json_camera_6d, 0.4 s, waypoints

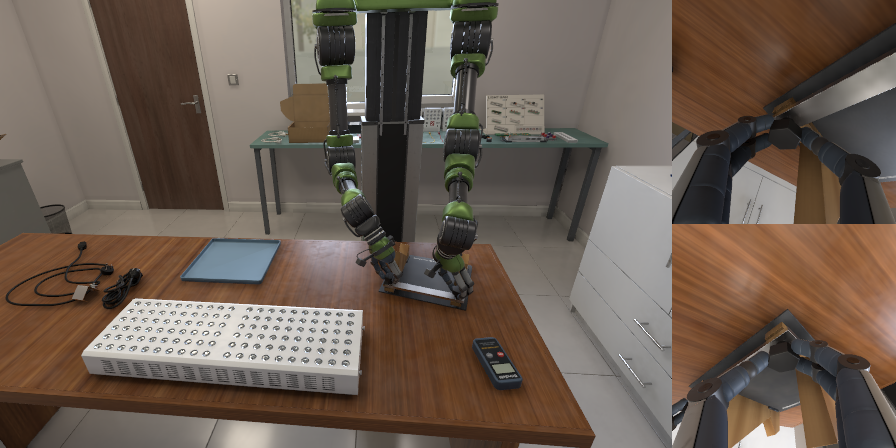R 163 159 1116, 28 76 58, -55 -37 75, 24, tips 0 -24 144, 12 16 146, -12 19 146. L 352 191 1048, 36 84 41, -40 -25 88, 26, tips 0 24 145, 12 -19 147, -12 -19 146. Base. Camera 704, -3 -89 -45
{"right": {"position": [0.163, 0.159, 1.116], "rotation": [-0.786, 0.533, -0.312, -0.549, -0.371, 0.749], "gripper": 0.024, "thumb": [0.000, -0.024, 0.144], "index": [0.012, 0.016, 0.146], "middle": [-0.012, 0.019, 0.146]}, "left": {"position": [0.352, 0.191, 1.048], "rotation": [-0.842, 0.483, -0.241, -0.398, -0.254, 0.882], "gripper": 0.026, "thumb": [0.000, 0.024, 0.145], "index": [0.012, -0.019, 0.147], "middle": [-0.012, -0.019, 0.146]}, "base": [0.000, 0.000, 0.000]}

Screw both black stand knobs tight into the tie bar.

{"right": {"position": [0.164, 0.158, 1.115], "rotation": [-0.890, 0.440, -0.123, -0.322, -0.413, 0.852], "gripper": 0.010, "thumb": [0.000, -0.013, 0.141], "index": [0.012, 0.009, 0.143], "middle": [-0.012, 0.009, 0.143]}, "left": {"position": [0.351, 0.188, 1.049], "rotation": [-0.922, 0.388, -0.025, -0.151, -0.299, 0.942], "gripper": 0.011, "thumb": [0.000, 0.013, 0.142], "index": [0.012, -0.008, 0.143], "middle": [-0.012, -0.009, 0.143]}, "base": [0.000, 0.000, -0.001]}
